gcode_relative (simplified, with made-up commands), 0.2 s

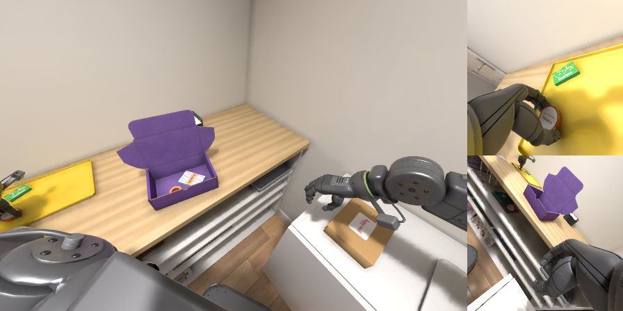R 418 -108 108, 0 0 -100, 29 96 0, 27, tips 13 20 104, 18 59 106, 3 59 106, -10 59 102, -23 61 91. L 75 795 17, -1 2 -100, 31 -95 -2, 39, tips 12 -12 104, 20 -64 105, 5 -64 105, -8 -34 49, -18 -34 44. Base. Camera 128 32 507, 67 26 -70, 37 -93 0

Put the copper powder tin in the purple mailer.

T1 G91 G1 X0.0 Y0.0 Z0.0 A0.0 B0.0 C0.0 S27.2
T2 G91 G1 X3.7 Y-6.1 Z28.6 A-0.1 B0.1 C-2.0 S24.3
T2 M100 (ring) 0.1 -0.9 -1.6
T2 M100 (little) -0.3 -1.0 -0.6
